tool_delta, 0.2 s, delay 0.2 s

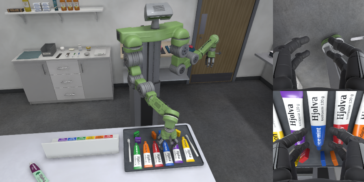R 177 939 814, -1 100 8, -100 0 -8, 46, tips 18 -31 147, 18 31 147, -18 31 147, -18 -31 146. L 696 818 1703, 0 100 0, -10 0 -99, 40, tips 18 28 147, 18 -28 147, -18 -28 146, -18 28 147. Base. Camera 1005, -1 55 84, 100 1 0

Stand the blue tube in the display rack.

R504501536500500500499t500500500i500500500m500500500r500500500 L500500500500500500501t500500500i500500500m500500500r500500500 B500500500
